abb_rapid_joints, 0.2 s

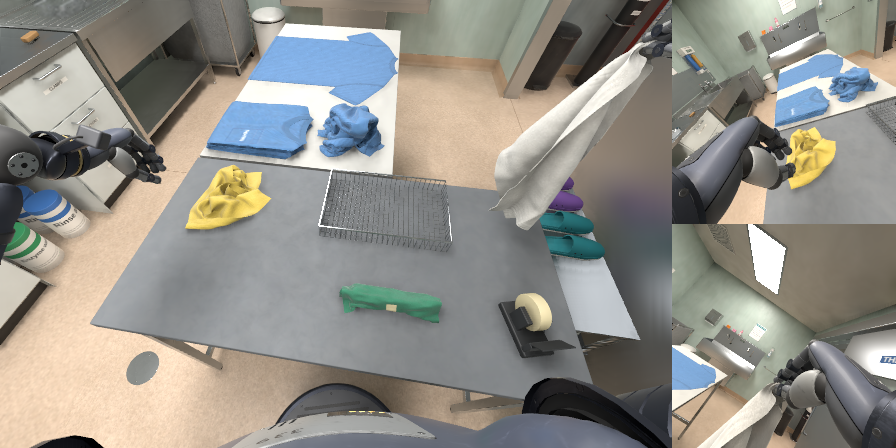R joints 86 107 -76 120 25 -20 71, 513 -496 1361, 81 -6 -58, 57 -7 82, 0, tips 14 38 125, 21 50 126, 2 49 126, -13 47 122, -27 49 109. L joints 26 52 -10 114 53 -73 32, 560 301 1142, 17 -25 -95, -98 0 -18, 12, tips 15 -34 124, 21 -60 126, 4 -60 125, -13 -61 121, -27 -63 109. Torso joints 829. Base. Head -6 54. Camera 123 -8 1531, 58 -6 -81, -10 -99 0
T_ROB_R: MoveAbsJ [86.2,107.3,-75.7,120.4,25.3,-19.9,70.5], vmax, fine, tool0;
T_ROB_R: g_MoveTo 0.0;
T_ROB_R: Set_thumb [14.2,38.3,124.6];
T_ROB_R: Set_index [21.1,50.2,125.6];
T_ROB_R: Set_middle [1.8,48.5,125.6];
T_ROB_R: Set_ring [-12.6,47.2,121.7];
T_ROB_R: Set_little [-27.2,48.6,108.8];
T_ROB_L: MoveAbsJ [26.5,51.9,-10.2,114.2,53.0,-72.8,31.8], vmax, fine, tool0;
T_ROB_L: g_MoveTo 11.5;
T_ROB_L: Set_thumb [15.2,-33.7,124.5];
T_ROB_L: Set_index [20.8,-60.2,125.7];
T_ROB_L: Set_middle [4.3,-60.1,125.2];
T_ROB_L: Set_ring [-12.5,-60.8,121.5];
T_ROB_L: Set_little [-27.4,-63.1,109.4];
Set_torso [829.4];
Set_base [0.0,0.0,0.0];
Set_head [-5.8,54.3];

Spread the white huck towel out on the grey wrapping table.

T_ROB_R: MoveAbsJ [86.4,107.2,-75.9,120.6,25.1,-20.1,70.7], vmax, fine, tool0;
T_ROB_R: g_MoveTo 0.1;
T_ROB_R: Set_thumb [19.6,73.9,105.8];
T_ROB_R: Set_index [18.4,28.9,115.2];
T_ROB_R: Set_middle [4.4,38.8,120.3];
T_ROB_R: Set_ring [-12.6,48.0,121.7];
T_ROB_R: Set_little [-27.0,48.5,108.7];
T_ROB_L: g_MoveTo 12.3;
T_ROB_L: Set_thumb [15.1,-32.8,124.8];
T_ROB_L: Set_index [20.8,-60.4,125.7];
T_ROB_L: Set_ring [-12.5,-61.3,121.5];
T_ROB_L: Set_little [-27.3,-63.2,109.4];
Set_head [-6.0,54.3];
